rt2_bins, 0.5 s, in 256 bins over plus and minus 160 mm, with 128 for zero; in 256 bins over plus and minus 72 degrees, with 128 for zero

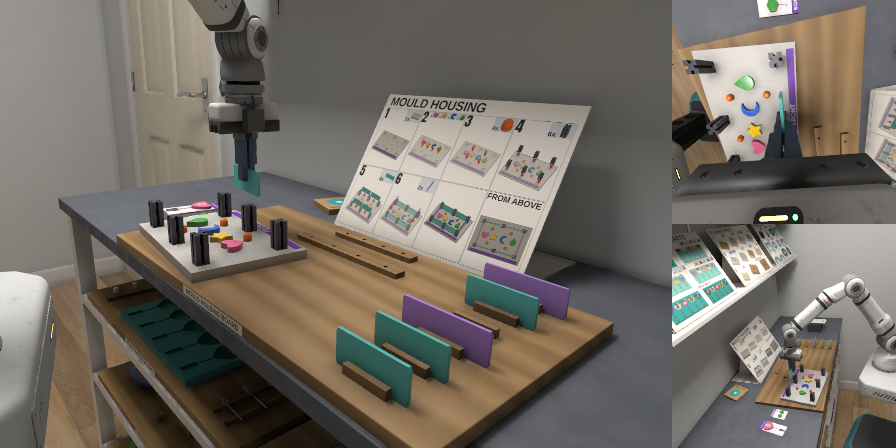R 474 359 133, 0 -1 -100, 99 17 0, 3. Camera 241 -497 305, 41 86 -29, 90 -43 2

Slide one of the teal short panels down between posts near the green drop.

0 119 154 116 127 128 127 255
